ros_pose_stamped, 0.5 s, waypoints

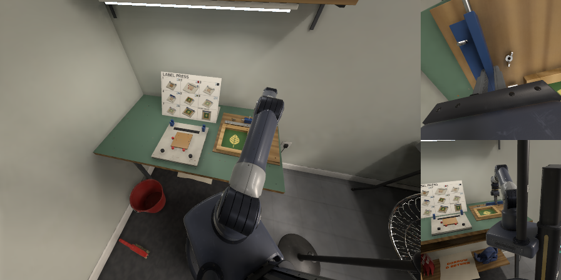R 497 -499 33, 0 0 -100, -77 64 0, 16. Base. Camera 9 118 729, 56 -27 -79, -44 -90 0
pose: {position: {x: 0.4974, y: -0.4992, z: 0.0330}, orientation: {x: 0.423, y: -0.906, z: 0.002, w: 0.000}}
gripper: {position: 0.0158}
base: {forward: 0.0000, left: 0.0000, turn_left: 0.000}

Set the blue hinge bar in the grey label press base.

pose: {position: {x: 0.4954, y: -0.4785, z: 0.1067}, orientation: {x: 0.475, y: -0.880, z: 0.002, w: -0.001}}
gripper: {position: 0.0003}
base: {forward: 0.0002, left: 0.0000, turn_left: 0.000}
